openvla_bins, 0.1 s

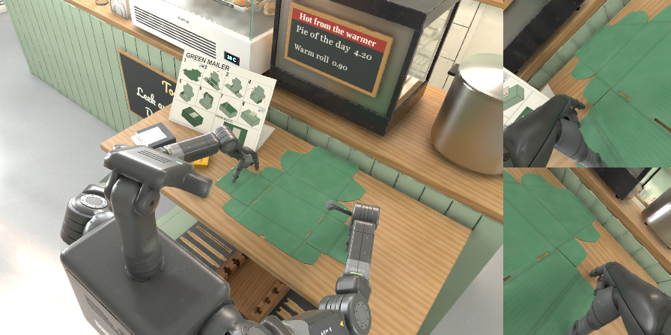R 332 225 1338, -9 77 63, 45 -53 71, 72, tips 15 -12 123, 15 106 124, 7 44 75, -10 40 66, -22 40 60. L -22 22 1522, -11 75 65, -73 38 -57, 72, tips 15 12 123, 15 -106 124, 7 -44 75, -10 -40 66, -21 -39 60. Base. Camera 1896, 5 -72 -70

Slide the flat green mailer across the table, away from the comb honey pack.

128 129 129 128 128 128 191 128 128 128 128 128 128 128 128 128 128 128 128 128 128 128 128 129 129 128 128 128 191 128 128 128 128 128 128 128 128 128 128 128 128 128 128 128 128 128 128
